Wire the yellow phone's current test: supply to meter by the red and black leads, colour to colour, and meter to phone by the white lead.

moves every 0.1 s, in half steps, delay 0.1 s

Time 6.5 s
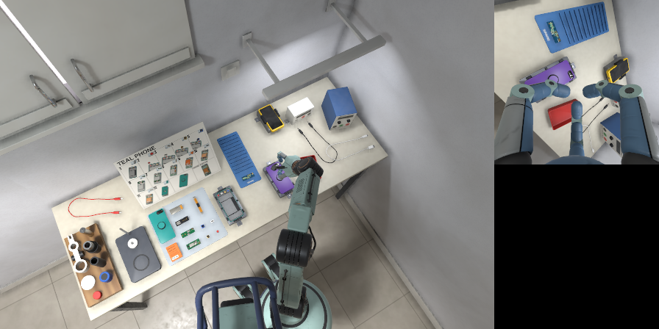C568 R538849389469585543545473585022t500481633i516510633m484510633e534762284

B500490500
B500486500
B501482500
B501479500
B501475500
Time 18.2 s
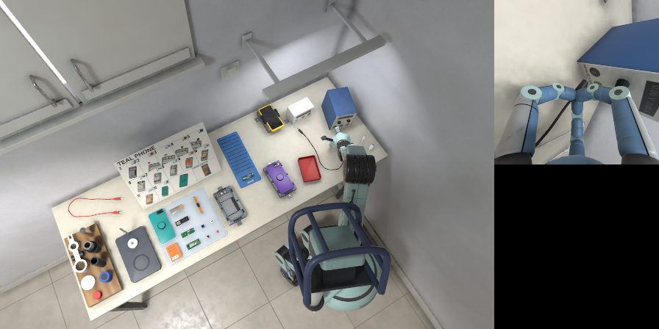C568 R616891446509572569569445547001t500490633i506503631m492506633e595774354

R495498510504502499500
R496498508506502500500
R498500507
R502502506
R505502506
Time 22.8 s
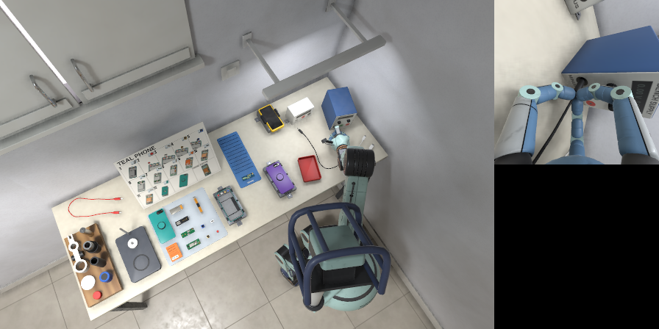C568 R615891452501547588570437533007t500487633i509505632m490506632e598782363

R499496493m495503500
R499492490
R499480480
R498468470
R497466466
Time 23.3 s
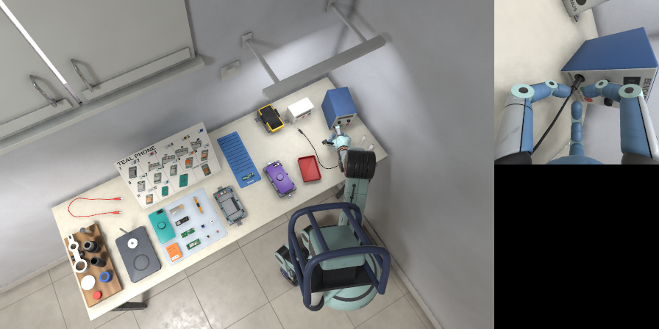C568 R615888449501547588570437533022t500481633i516509633m484510632e598779361

R498470470
R499482483
hold
hold
hold
R490502503497494505500
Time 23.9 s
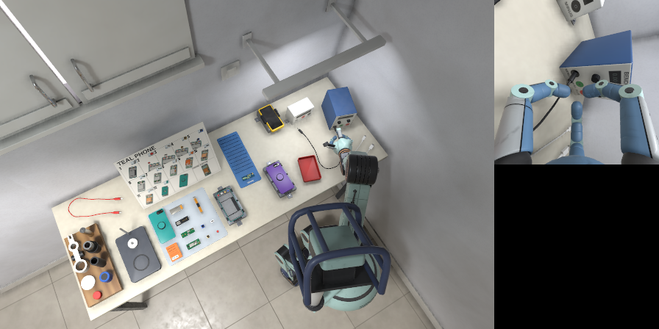C568 R615882443501547588570437533022t500481633i516509633m484510632e597773354

R479502502495488510500
R467504504490482513500
R455506506487476516500
R448506507483472517500
R444506508479468515500
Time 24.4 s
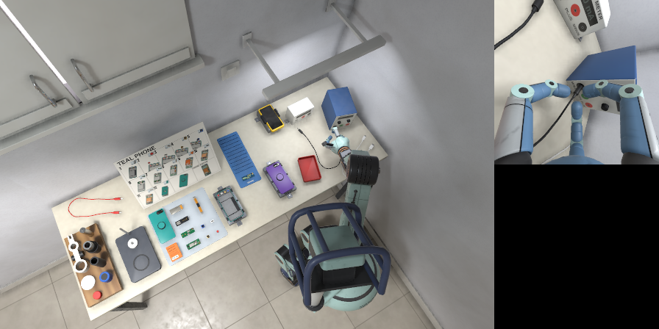C568 R607883444486552584571446545022t500481633i516509633m484510632e598773354

R441506508477466509500
R438508508476468502500
R437508509476468497500
R440506509478470492500
R447506508481474490500
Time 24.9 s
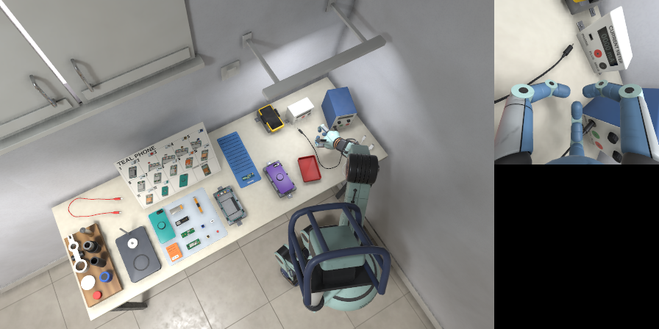C568 R590886446461566564557463574022t500481633i516509633m484510632e597774355

R454506505485478489500
R466504503490484488500
R476502502492490491500
hold
hold
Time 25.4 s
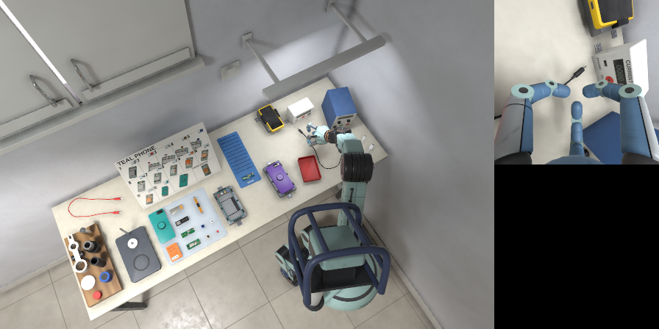C568 R579887447458577547539469586022t500481633i516509633m484510632e593776357

hold
hold
hold
R486516512
R475532523502502499500
R470544533502504499500
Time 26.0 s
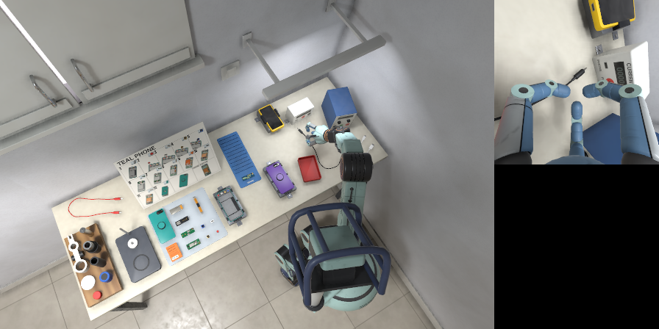C568 R578888448458578547539469587022t500481633i516509633m484510632e593777358

R472546532500506500500
R480538522500504500500
R489526512
R497512505
R500506500
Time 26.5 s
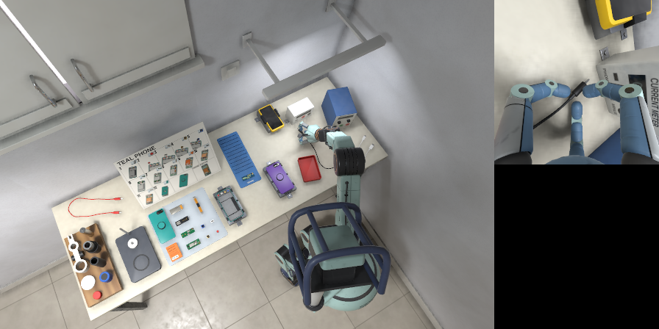C568 R572899455460578548541469586022t500481633i516509633m484510632e590784366

hold
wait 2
Rt500505501i495498500m504497500
R500506500
Rt500505500i495497500m504497500
R501506502t500504500i496497500m504498500
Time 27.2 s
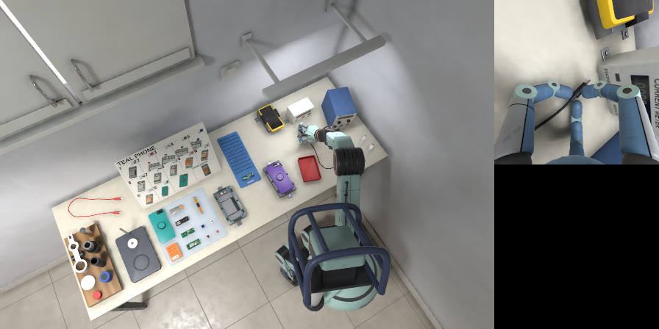C568 R572899454459578548541469586014t500486633i513508633m486508633e590785366

Rt500504500i496497500m504498500
R501506502t500504500i495497499m504498500
Rt500502501i498499500m502499500
R500506500t500501499i497498498m502498498
Rt500502497i494497496m504497496
